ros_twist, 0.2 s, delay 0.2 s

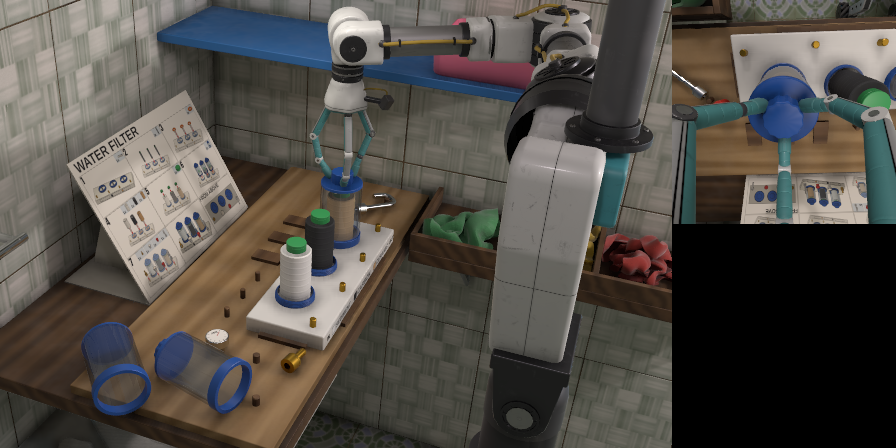R 452 -537 977, 0 0 -100, 53 85 0, 37, tips 0 -26 198, 21 12 199, -21 13 199. Base. Camera -25 841 1702, 29 -82 -50, -93 -36 5

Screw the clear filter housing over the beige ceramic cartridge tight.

twist: {linear: {x: 0.001, y: -0.001, z: -0.002}, angular: {x: 0.01, y: -0.01, z: -2.04}}
gripper: {position: 0.022}
thumb: {thumb_x: 0.000, thumb_y: 0.000, thumb_z: 0.000}
index: {index_x: 0.000, index_y: 0.000, index_z: 0.000}
middle: {middle_x: 0.000, middle_y: 0.000, middle_z: 0.000}
cmd_vel: {linear: {x: 0.000, y: 0.000}, angular: {z: 0.00}}
